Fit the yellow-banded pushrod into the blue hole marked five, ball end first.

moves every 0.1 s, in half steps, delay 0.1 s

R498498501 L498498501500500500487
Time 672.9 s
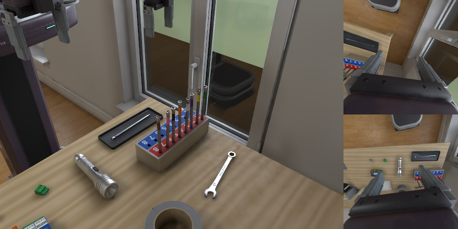C537 R435566396500600500556500583094e380476424 L493589481500600500556500583094e445485500

L500500493
L505504481498502497482
L512512461496506493500
L518518439497508490488
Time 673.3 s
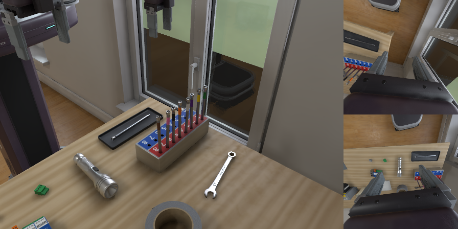C537 R435566396500600500556500583094e380476424 L494590478501600499557500582068e446485499

L522524423496508489500
L525526412493508488487
L528528408491506489500
L530528407491506489487
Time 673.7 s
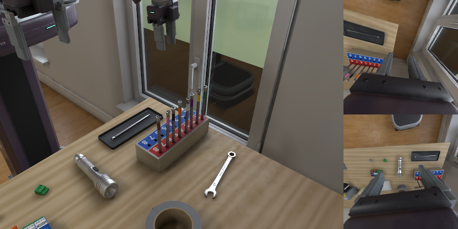C537 R435566396500600500556500583094e380476424 L499595461508600496562498579043e449491491

L529528405489506488500
L528528408489504488487
L529528405489504488500
L529528405489502488500
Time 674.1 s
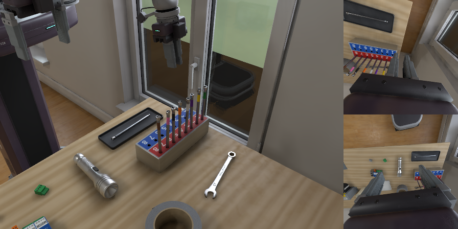C537 R435566396500600500556500583094e380476424 L506602441515598490564498577017e453500481

L527526411487502489500
L526524416488502491500
L519518433491502492500
L514512453493500492500
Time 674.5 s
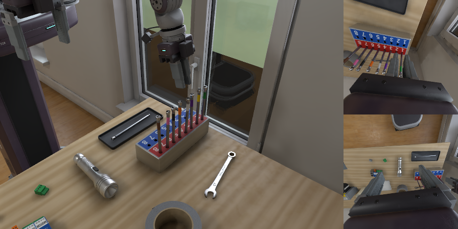C537 R435566396500600500556500583094e380476424 L512608423521596483565500576017e456512472

L507506475495500496500
L502500492
hold
hold
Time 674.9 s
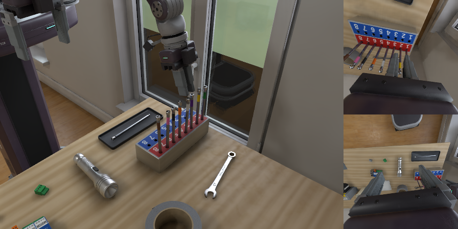C537 R435566396500600500556500583094e380476424 L513609418523595481565500576017e457516469

L498498501
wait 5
L498496504
hold
hold
